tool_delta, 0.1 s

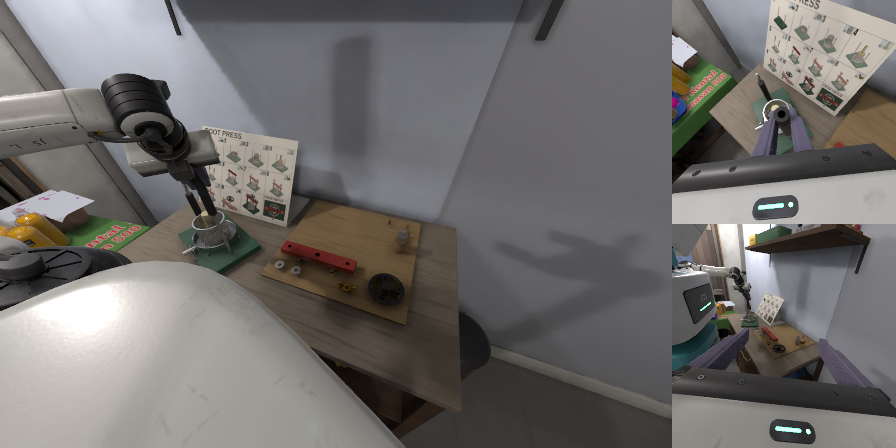R 424 141 -62, -55 19 81, 83 6 55, 128. L -326 278 468, -28 77 58, 90 0 43, 20. Base. Head 43 41. Camera 551, 0 66 75, 100 0 0

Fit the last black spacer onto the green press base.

R500500500 L497500504500500500480 B500500500 E500500
